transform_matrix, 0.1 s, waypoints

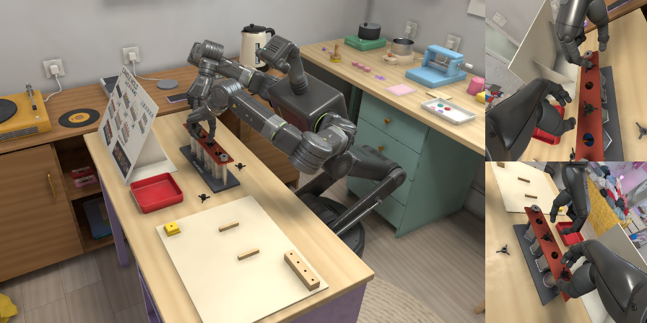R 490 -93 172, 0 0 -100, 80 61 0, 31, tips 14 24 124, 24 70 125, 6 70 125, -10 40 66, -22 40 59. L 552 32 161, 0 0 -100, -51 86 0, 30, tips 15 -24 124, 24 -70 125, 7 -70 125, -10 -41 66, -22 -39 60. Base. Camera 1010 1127 878, -40 -72 -57, -88 48 0
right matrix: -0.606 0.796 -0.002 0.490 0.796 0.606 0.001 -0.093 0.002 -0.001 -1.000 0.172; gripper: 0.031; thumb: 0.014 0.024 0.124; index: 0.024 0.070 0.125; middle: 0.006 0.070 0.125; ring: -0.010 0.040 0.066; little: -0.022 0.040 0.059
left matrix: -0.863 -0.506 0.001 0.552 -0.506 0.863 0.001 0.032 -0.002 0.000 -1.000 0.161; gripper: 0.030; thumb: 0.015 -0.024 0.124; index: 0.024 -0.070 0.125; middle: 0.007 -0.070 0.125; ring: -0.010 -0.041 0.066; little: -0.022 -0.039 0.060
base: 0.000 0.000 0.000

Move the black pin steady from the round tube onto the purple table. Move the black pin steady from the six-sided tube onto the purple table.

right matrix: -0.592 0.806 -0.002 0.510 0.806 0.592 -0.002 -0.101 0.000 -0.002 -1.000 0.166; gripper: 0.030; thumb: 0.015 0.025 0.124; ring: -0.010 0.040 0.064; little: -0.021 0.039 0.058
left matrix: -0.862 -0.507 0.000 0.534 -0.507 0.862 -0.002 0.024 0.001 -0.002 -1.000 0.162; index: 0.024 -0.069 0.125; middle: 0.007 -0.069 0.125; little: -0.021 -0.039 0.060
